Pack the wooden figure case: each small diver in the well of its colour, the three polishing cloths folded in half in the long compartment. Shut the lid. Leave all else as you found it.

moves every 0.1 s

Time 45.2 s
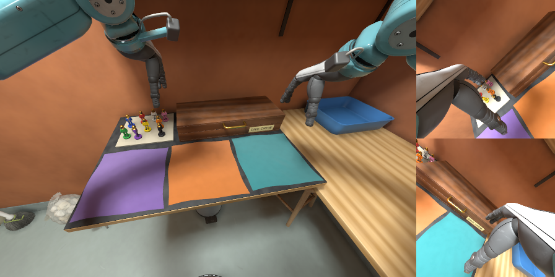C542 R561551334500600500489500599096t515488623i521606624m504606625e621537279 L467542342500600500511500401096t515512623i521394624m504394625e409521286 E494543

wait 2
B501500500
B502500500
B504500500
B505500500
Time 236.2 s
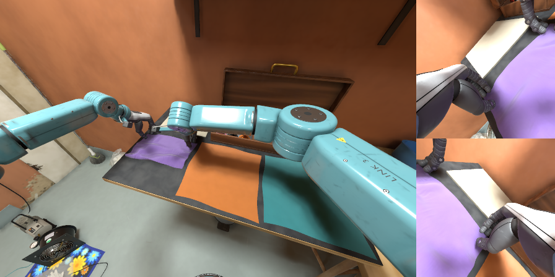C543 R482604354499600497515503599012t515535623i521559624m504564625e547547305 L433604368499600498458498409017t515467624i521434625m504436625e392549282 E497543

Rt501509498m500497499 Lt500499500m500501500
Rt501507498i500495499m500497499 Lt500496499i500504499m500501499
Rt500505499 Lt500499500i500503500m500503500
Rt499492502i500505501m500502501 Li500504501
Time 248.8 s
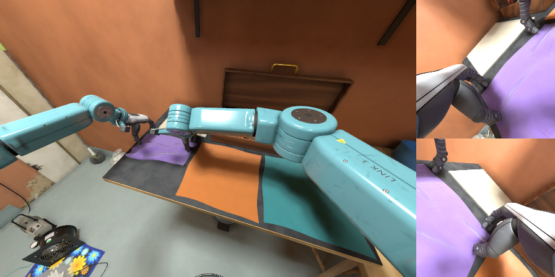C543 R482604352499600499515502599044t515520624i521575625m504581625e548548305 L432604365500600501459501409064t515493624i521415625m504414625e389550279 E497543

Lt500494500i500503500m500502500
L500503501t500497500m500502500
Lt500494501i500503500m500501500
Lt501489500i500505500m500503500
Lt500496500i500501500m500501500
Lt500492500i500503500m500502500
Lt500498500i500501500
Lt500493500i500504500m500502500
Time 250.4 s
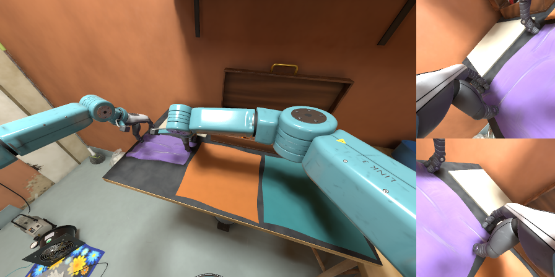C543 R482604352499600499515502599044t515520624i521575625m504581625e548548305 L432604366500600501458501409043t515482624i521424625m504423625e389550279 E497543

Lt500504500
hold
R500500500 L500500500t500504500
hold
Lt500504501
Lt500501501
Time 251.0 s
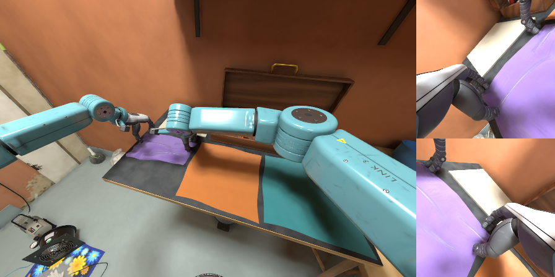C543 R482604352499600498515502599044t515520624i521575625m504580625e548548305 L432604365500600501458501409048t515485624i521423626m504422625e389550279 E497543

hold
R500501501 Lt500499500
Rt500502500i500499500 L500501500i500501500
R500502500t500505500i500497500m500498500 L499503500t500494499i500503500m500502500
R500503500t500507499i500496500 L499504500t501490498i500506499m500503499
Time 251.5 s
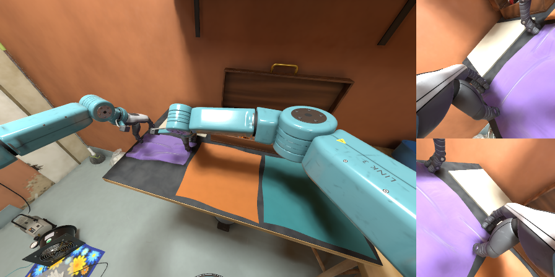C543 R482604352499600498515502599043t515520624i521575625m504580625e548548305 L432604365500600501458502409047t515485625i521424626m504423625e389550279 E497543

R500503500t501511498i500494499m500496499 Lt501485498i500508499m500505499
Rt501512498i500493499m500495499 L500504500t501485498i500508499m500505499
Lt501487498
Rt500507499i500495500m500495500 Lt501488498i500505499m500504500
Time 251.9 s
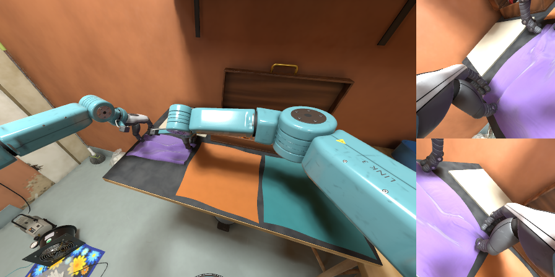C543 R482604352499600499515501599025t516532622i521567624m504576624e548548305 L432604365500600501458501409029t516475623i521433624m504428624e389550279 E497543

Rt500505499m500496500 Lt501490498i500504499m500504500
Rt500504499i500495499m500495500 Lt500491499m500504500
Rt500504499m500496500 Lt500493499i500504500m500504500
Rt500503500i500494499 Lm500504500
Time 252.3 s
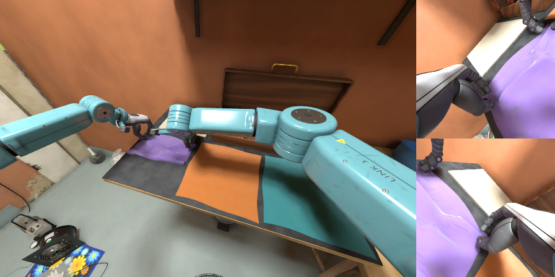C543 R482604352499600499515501599017t516536621i521564624m504572624e548548305 L432604365500600502458502409017t516466622i521436624m504432624e389550279 E497543

Rm500497500 Li500503500m500504500
Rt500502500 Lt500497500i500503500m500504500
Rt500503500i499497500m500496500 Lt500498500m500504500
Rm500496500 Lt500497500i500502500
Rt500503500m500496500 Lt500496499i500504499m500505499
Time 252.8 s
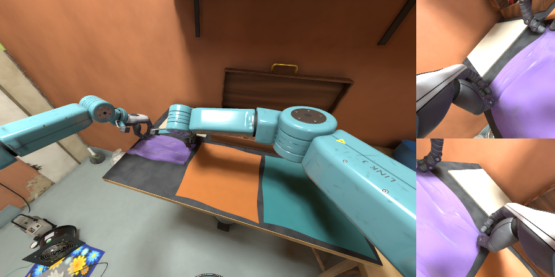C543 R482604352499600499515501599010t516540622i521560624m504569624e548548305 L432604365501600502458502409011t516463622i521440624m504435625e389550279 E497543

Rt500503499i500497499m500496500 Lt500496499
Rt500503499i500497499m500496500 Lt500496499i500504499m500505499
Rt500503499i500497499 Lt500497499
Ri500498500m500497500 Lt500497500i500502500
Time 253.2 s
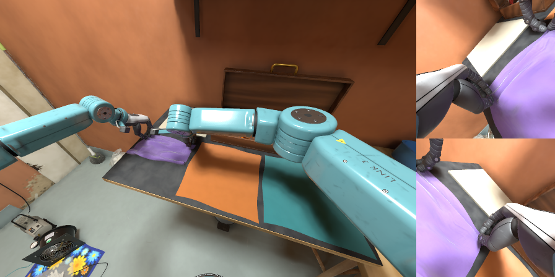C543 R482604352499600499515501599004t517543621i520557623m504566624e548548305 L432604365501600502458502409003t516460621i521443623m504439624e389551279 E497543

Ri500498500m500497500 Li500502500m500503500
Rt500502500 Li500503500
Ri500498500m500497500 Lt500496499i499504499m500503500
Rm500497499 Lt501495499m500503500
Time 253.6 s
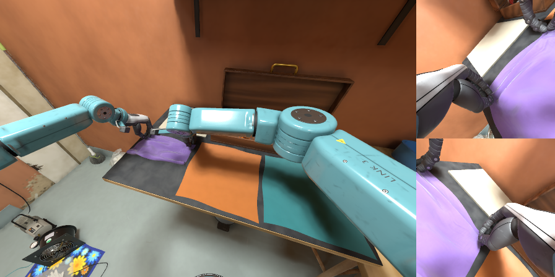C543 R482604352499600499515501599002t516544621i520556623m504565624e548548305 L432604365501600502458502409002t516459622i521444624m504441624e389551279 E497543

Rt500503499i500497499m500497499 Li500505498m500503499
Rm500497499
Rm500498500 Lt501494498m501503499
Ri500497499 Li499506499
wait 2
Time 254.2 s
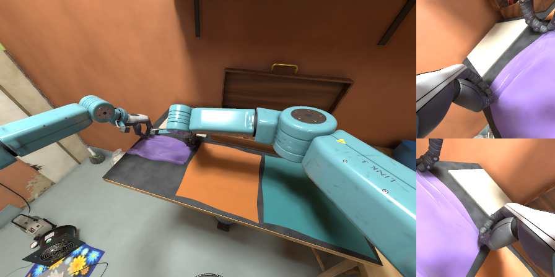C543 R482604352499600499515501599000t516545621i521555623m505561624e548548305 L432604365501600502458502409001t516459622i521444624m504442624e389550279 E497543

Rt500503499 Li500506498m500503500
Lt501493498
R500500499i500496499 L499501500i500506498
R500498499 L499499499m500503499
R500493500m500499500 L499495499t500492497i499507498
R500488500 L499490500m500503499
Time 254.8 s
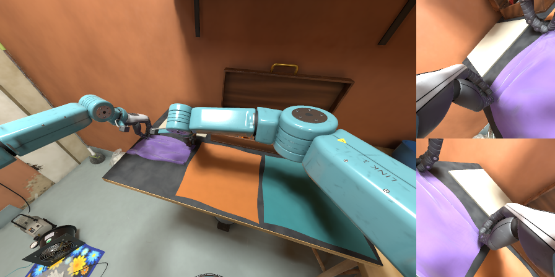C543 R482604352499600498515502599000t516545621i521555624m505561624e548547305 L432604365500600501458502409000t516459623i521444625m505444625e389550279 E497543

R500485500501500500500 L500485500m500503499
R500483500 L500483500
R500482500t499493504i500503502m500501502 L500482501
R500482500t499495504i500500502m500498502 L500482500499500501500
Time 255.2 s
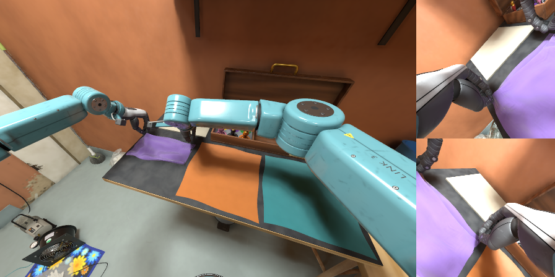C543 R482596352499600499515501599000t516544622i521555624m505560624e549544305 L432597365500600501458502409000t516458622i521445625m505447623e388548279 E497543

R500482500500500499500t499497502 L500482500i500507497
R500482500501500499500t500503500i500495500m500495500 L501481500
R500483500i500494500m500494500 L500483500
R500489500m500494499 L500489500
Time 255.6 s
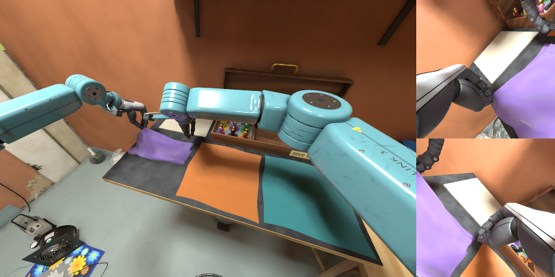C543 R482589352500600500515500599000t515542624i521554626m505556626e549540305 L432589365500600501458501409000t516458622i521445625m505447623e389544279 E497543

Rm500494499
Rt501504499i500495498m500499499 Lt501493498
Rt501505498m500500499 L500500500
Rt501505499m500501500
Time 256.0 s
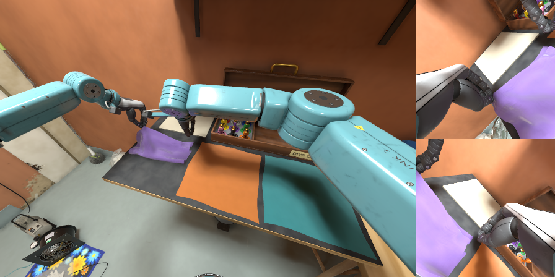C543 R482588352500600500515500599000t515542624i521551626m505552625e549539305 L432588365500600501458500409000t516458623i521445625m505447623e389544279 E497543

hold
R500501500t501503499i499497499m500501500 Lt500493497
R500503500t500496500i500504500m500506501
R499505500t500487500i500508499m500512500
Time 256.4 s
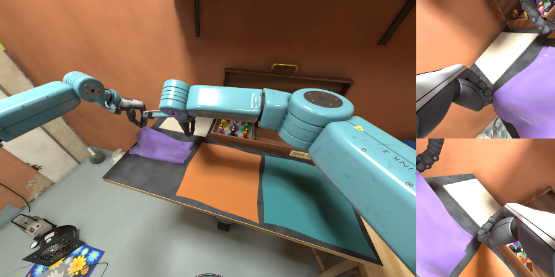C543 R482588352500600500515500599000t515542624i521552626m505554625e549539305 L432588365500600501458500409000t516457622i521445625m505447623e389544279 E497543

R498508501t500484500i500514500m500513500
R497511501i500513500
R497512501
R497512500t500498500
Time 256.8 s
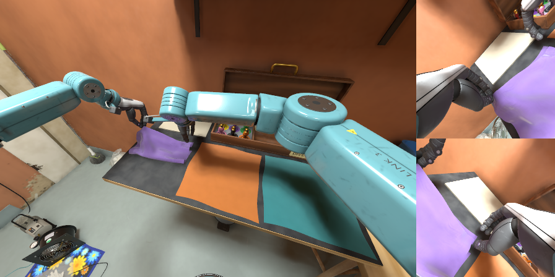C543 R481593352500600500515500599025t515526624i521567625m504567625e548541305 L432588365500600501459500409000t516458622i521445625m505447623e389544279 E497543

R498511500
R498511501
R498511501
R498510501
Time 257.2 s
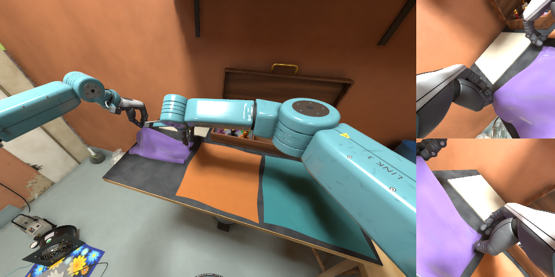C543 R480598352500600500515500599026t515526624i521567625m504567625e546544304 L432588365500600501459500409000t516458622i521445625m505447623e389544279 E497543

R498508500
R499505500
hold
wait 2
R500501500
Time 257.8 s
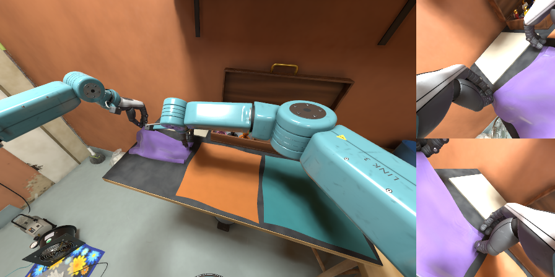C543 R480599353500600500515500599026t515526624i521567625m504567625e546545304 L432588365500600501458500409000t516458622i521445625m505447623e389544279 E497543

R500502500
R500504500
R500507500
R500508500
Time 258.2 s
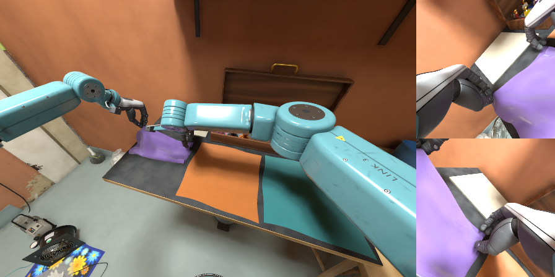C543 R480601353500600500515500599026t515526624i521567625m504567625e546546304 L432588365500600501458500409000t516458622i521445625m505447623e389544279 E497543

R500508500
R500507500
R500506500
R500504500
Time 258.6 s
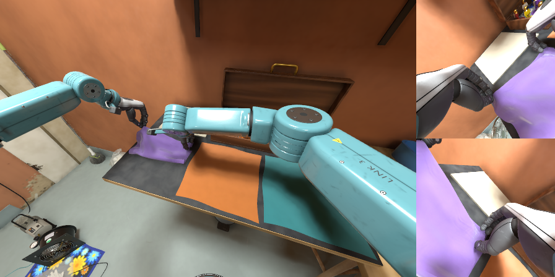C543 R480604353500600500515500599026t515526624i521567625m504567625e545547304 L432588365500600501458500409000t516458622i521445625m505447623e389544279 E497543

R500503500
hold
Rt501500500
hold
Rt501502500i500498500m500499500
R500502499t501505499i500497499
R500502498t501511497i499493498m500498499
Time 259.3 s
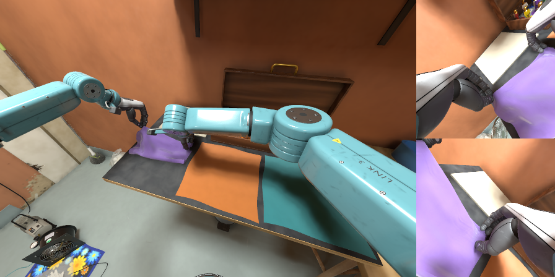C543 R480604353500600500515500599025t514526624i521566625m504567625e545547304 L432588365500600501459500409000t516458622i521445625m505447623e389544279 E497543

R500502498t502516496i499490497m500496499
R500501498
R500500498
R499500497t500504499i500497500m500497500
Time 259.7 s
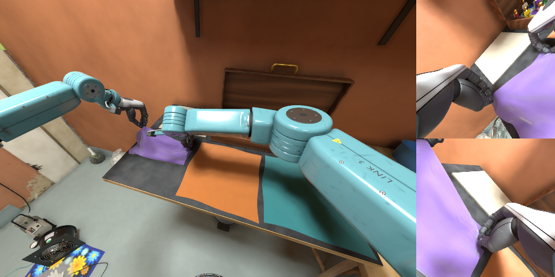C543 R480604352500600500515500599003t517542620i520556622m505563624e546547304 L432588365500600501458500409000t516458622i521445625m505447623e389544279 E497543

R499500497t500503500
R499500497i500498500m500497500
R500500498t500503499i500497499m500497499
R500500498t500504499i500496499m500496499
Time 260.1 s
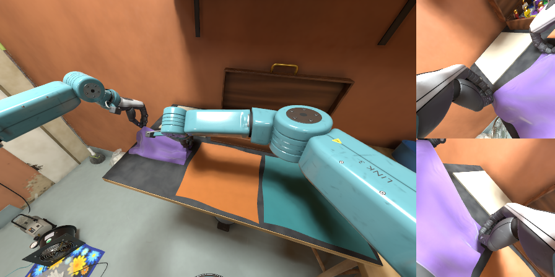C543 R479604351500600500515500599000t516544621i520555623m505560624e546547304 L432588365500600501458500409000t516458622i521445625m505447623e389544279 E497543

R500500498
R500500498
Rt500504499i500496499
Rm500499500
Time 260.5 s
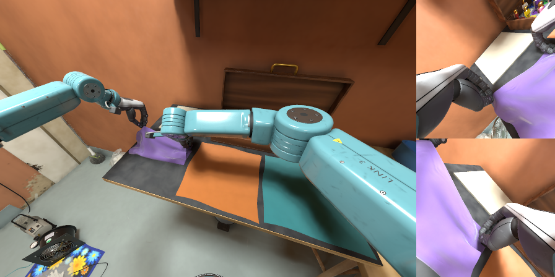C543 R479604350500600500515500599000t516545621i521555624m505557623e546547304 L432588365500600501459500409000t516458622i521445625m505447623e389544279 E497543

hold
Rt501505498i500495498m500498500
Ri500494498
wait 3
Rt499492504i500503502m500503502
Rt499495504i500500502m500499502
hold
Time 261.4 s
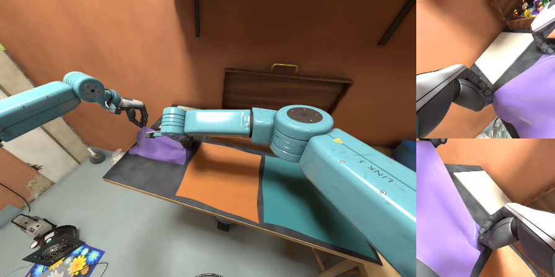C543 R479604350500600500515500599000t515542624i521555625m505556625e546547304 L432588365500600501458501409000t516458622i521445625m505447623e389544279 E497543

Rt500501501i500497500m500496500
Rt500503501i500495500m500495500
Rt500504500
R500501500t500504500i500494499m500496500
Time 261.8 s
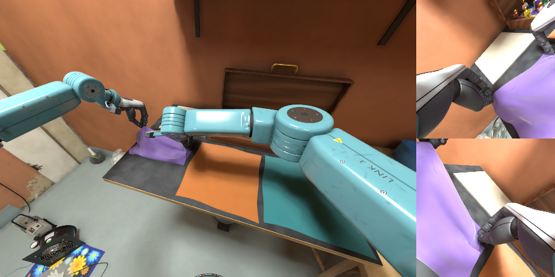C543 R479604350500600500515500599000t515543625i522552626m505552625e546547304 L432588365500600501459500409000t516458622i521445625m505447623e389544279 E497543

R500500500t500505499i500494498m500495500
R500498500t501504498i499495498m500499499
R500495499t501511496i498491497m500498498
R500493500t502517494i498488495m500496497
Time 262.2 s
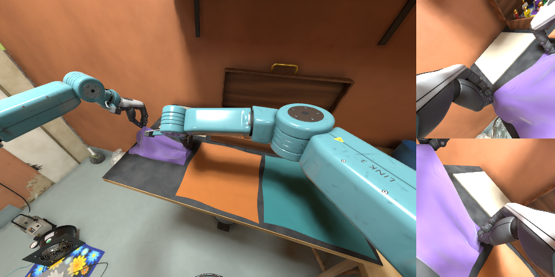C543 R479602350500600500515500599000t514543625i521551626m504550625e546546304 L432588365500600501458500409000t516458622i521445625m505447623e389544279 E497543

R500492500t502518493i498486494
R500492500i499487495
R500492500
R500494500
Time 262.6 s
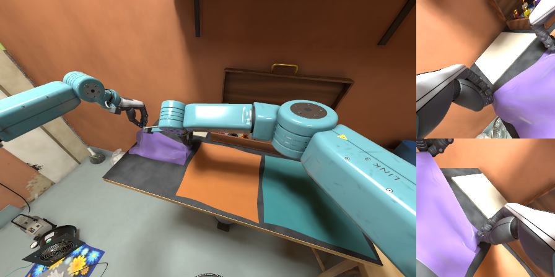C543 R479599350500600500515500599000t514545624i523549625m504550625e546545304 L432588365500600501458500409000t516458622i521445625m505447623e389544279 E497543

R500496500t503516494
Rt501499500i498501500m500501500
Ri498502500
R500500500t501499500
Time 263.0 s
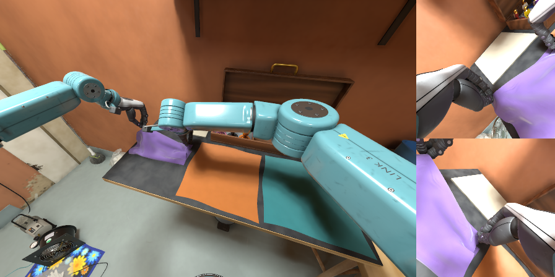C543 R479598350500600500515500599000t514541625i521549625m504551625e546544304 L432588365500600501459500409000t516458622i521445625m505447623e389544279 E497543

hold
Rt501503499i500501500m500499500
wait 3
R500499499500500501500i501502501 L501497500
R501497497500500502500t501498500i501509503m500504501 L501492499501500500500
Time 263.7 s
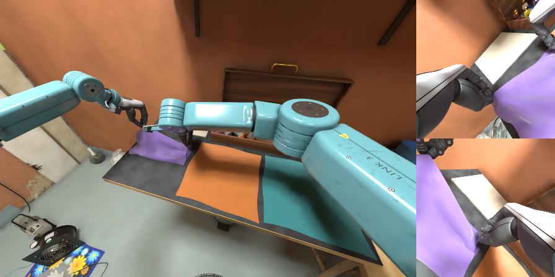C543 R479598350500600500515500599000t513541625i521549625m504551625e546544304 L432588365500600501459500409000t516458622i521445625m505447623e389544279 E497543

R502494496501500504500t501485501i502517503m500516502 L503486498502500499500
R503492494501500506500t501477501i501529501m500526501 L503482497502500499500
R503492493501500507500t501473499i499525499m500527499 L504479496502500498500
R503491493501500507500i499519497 L505478496502500498500
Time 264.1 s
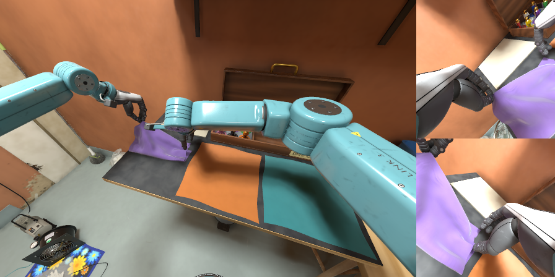C543 R480595347491600502515500599044t515518625i522576627m504577626e552544305 L434579364502600504459504409000t516458622i521445625m505447623e387542278 E497543

R503492494501500507500 L505478496503500499500
R503493494501500507500i499504499 L505478495503500499500
R502494495501500507500 L506478495503500498500
R501495495501500507500 L506478495502500498500
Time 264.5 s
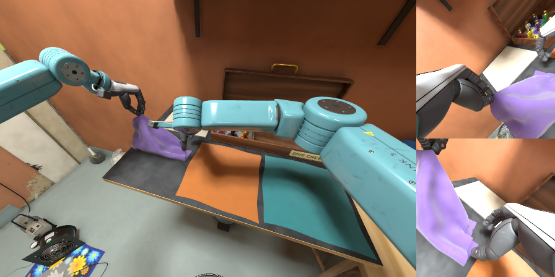C543 R481592345481598503515499599056t515511624i521582626m504582625e558544306 L436570362504600508459509409000t516458622i521445625m505447623e386539277 E497543

R500496496501500507500 L507478494502500499500
R500497496501500508500 L507479494503500499500
R501497497500500508500 L507479493503500499500e497490496
R500497497500500507500 L507479493503500498500
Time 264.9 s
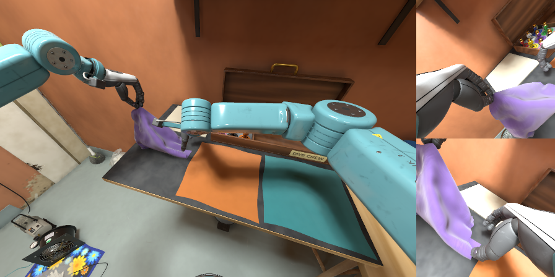C543 R480590343470595504515500599056t515511624i521582626m504582625e563545306 L439561359505599512459513410000t516458622i521445625m505447623e385536276 E497543

R500497497501500507500 L508480493502500498500
R500497497501500507500 L508480493502500499500
R501498497501500507500 L509479492503500499500
R500498497501500507500 L509480492503500499500
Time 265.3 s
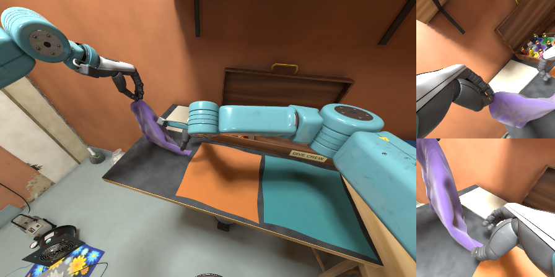C543 R480589342460592506515500599056t515511624i521582626m504582625e568547305 L443552356507598516459518410000t516458622i521445625m505447623e385533275 E497543

R500499498501500507500 L509481491503500498500
R500498498501500507500 L509481491
R501499498501500508500 L510481491502500499500
R501499498501500508500 L511481491503500499500
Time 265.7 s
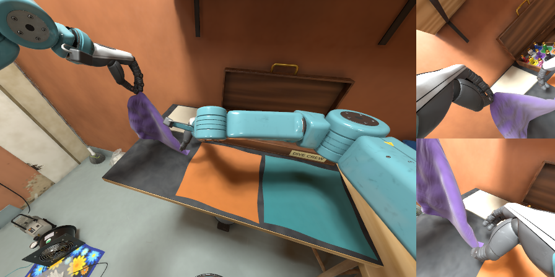C543 R480588341451587507515500599056t515511624i521582626m504582625e572550304 L447544353509598520460522411000t516458622i521445625m505447623e385530274 E497543

R501500499501500507500 L510482490503501499500
R500500499501500506500 L508484491503500499500
R500501499501500505500 L507488493502500499500
L505492496501500499500
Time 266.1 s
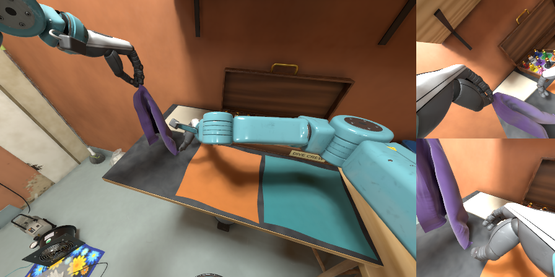C543 R480588341444582509515500599056t515511624i521582626m504582625e575553304 L450538349510597523460526412000t516458622i521445625m505447623e385528274 E497543

R501500500500500501500 L503497498
R500500500
hold
hold
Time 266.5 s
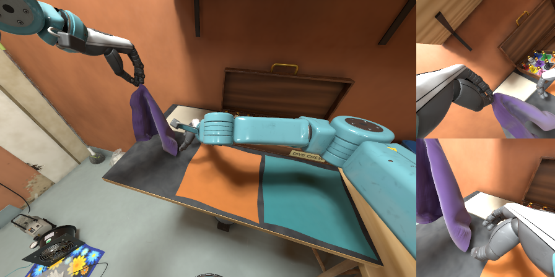C543 R480588341443582508515500599056t515511624i521582626m504582625e576553303 L451538349511597523460526412000t516458622i521445625m505447623e385528274 E497543

hold
hold
hold
hold
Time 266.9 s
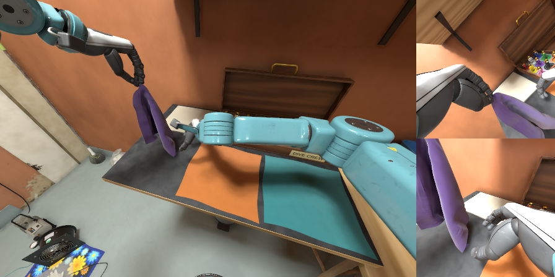C543 R480588341444582508515500599056t515511624i521582626m504582625e576553303 L451538349511597523460526412000t516458622i521445625m505447623e385528274 E497543

hold
hold
hold
hold
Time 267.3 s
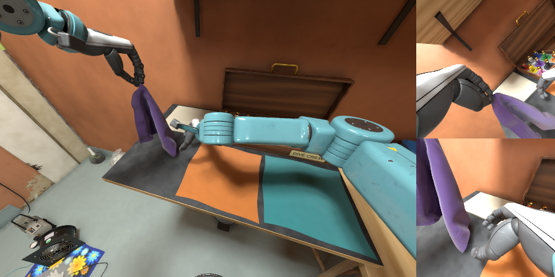C543 R480588341444582508515500599056t515511624i521582626m504582625e576553303 L451538349511597523460526412000t516458622i521445625m505447623e385528274 E497543

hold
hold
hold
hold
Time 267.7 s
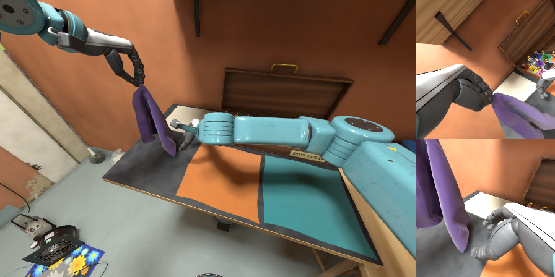C543 R480588341444582508515500599056t515511624i521582626m504582625e576553303 L451538349511597523460526412000t516458622i521445625m505447623e385528274 E497543

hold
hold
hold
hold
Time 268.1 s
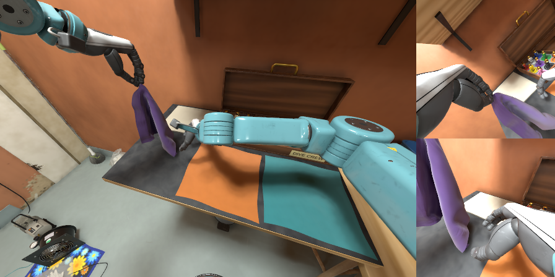C543 R480588341444582508515500599056t515511624i521582626m504582625e576553303 L451538349511597523460526412000t516458622i521445625m505447623e385528274 E497543

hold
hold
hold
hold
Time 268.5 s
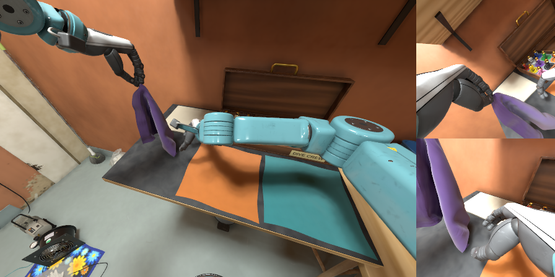C543 R480588341444582508515500599056t515511624i521582626m504582625e576553303 L451538349511597523460526412000t516458622i521445625m505447623e385528274 E497543

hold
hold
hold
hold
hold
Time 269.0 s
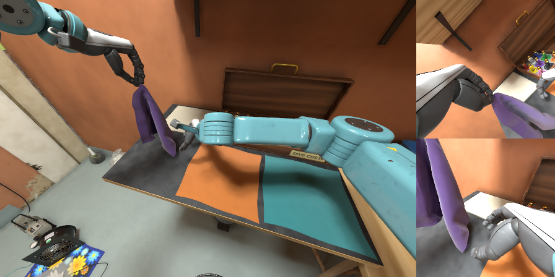C543 R480588341444582508515500599056t515511624i521582626m504582625e576553303 L451538349511597523460526412000t516458622i521445625m505447623e385528274 E497543

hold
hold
R500499500 L500498500500502500500e499497498
R500498500500500501500 L499496499501505500500
R500496500 L499494499501509499500
